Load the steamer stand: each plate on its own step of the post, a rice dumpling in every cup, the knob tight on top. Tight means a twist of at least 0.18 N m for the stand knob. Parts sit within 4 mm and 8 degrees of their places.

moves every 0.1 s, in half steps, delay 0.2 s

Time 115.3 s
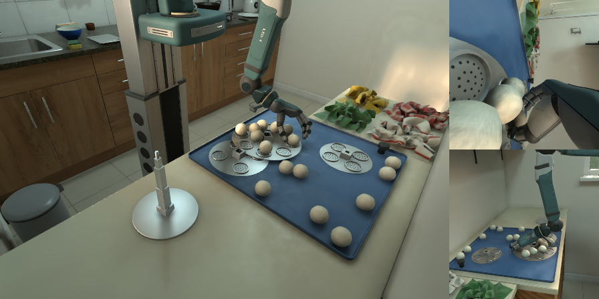C537 R560612430521566428598488517056t515510624i521581626m504581626e530490454

R499484499
R494468497
R482452492499502501500
R467446485496504504500t500504500i500496500m500496500
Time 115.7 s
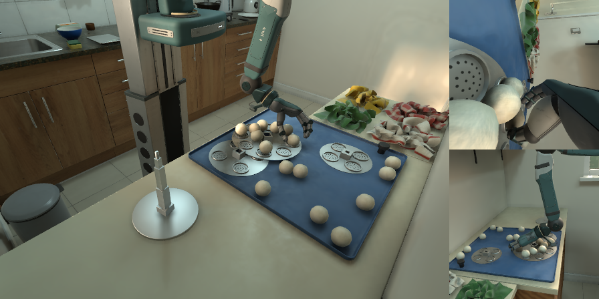C537 R559610430521566428598488517056t515511624i521582626m504582625e529486455

R442464469491506508500t500505500i500498500m500498500
R422488457487510512500t500503500i500497500m500497500
R416504450487512512500t500504500i500498500
R418512453488514511500t500500499
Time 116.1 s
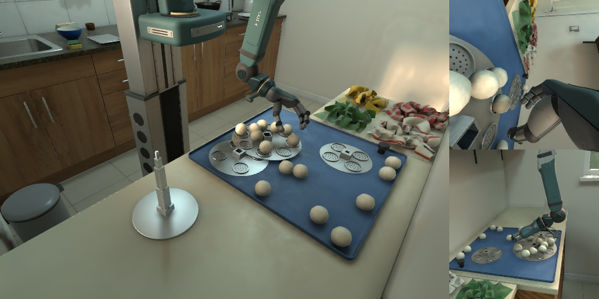C537 R550601425515564424599493513050t515515625i521580626m504580626e523479450

R438514465493512507500t500499500i500499500
R460514477497510503500t500499500
R479508486
hold
